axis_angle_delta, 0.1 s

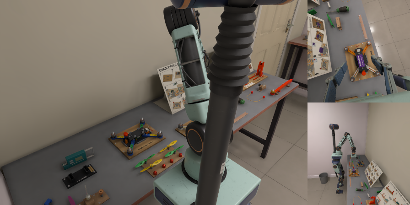R 345 -400 199, 1 -34 -94, -100 -1 0, 90. Base. Camera -278 466 833, 66 -54 -53, -64 -77 -1

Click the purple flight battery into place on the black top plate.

done
